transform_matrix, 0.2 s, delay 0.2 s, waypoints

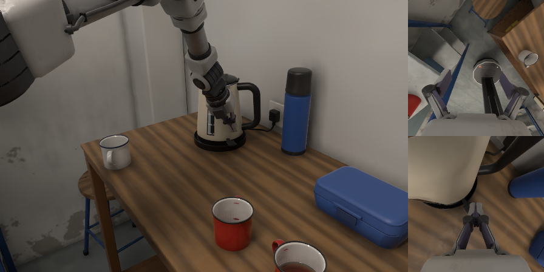R 706 -461 96, 43 -26 -87, -8 -96 25, 0. L 680 247 377, 0 0 -100, 0 -100 0, 96. Camera -247 -580 528, 88 19 -43, 20 -98 -4
right matrix: 0.900 -0.083 0.429 0.706 0.035 -0.965 -0.260 -0.461 0.435 0.249 -0.865 0.096; gripper: 0.000
left matrix: 1.000 -0.001 -0.001 0.680 -0.001 -1.000 -0.001 0.247 -0.001 0.001 -1.000 0.377; gripper: 0.096

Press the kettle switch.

right matrix: 0.899 -0.083 0.429 0.704 0.035 -0.965 -0.260 -0.462 0.436 0.249 -0.865 0.076
left matrix: 1.000 -0.001 0.000 0.680 -0.001 -1.000 -0.002 0.247 0.000 0.002 -1.000 0.377
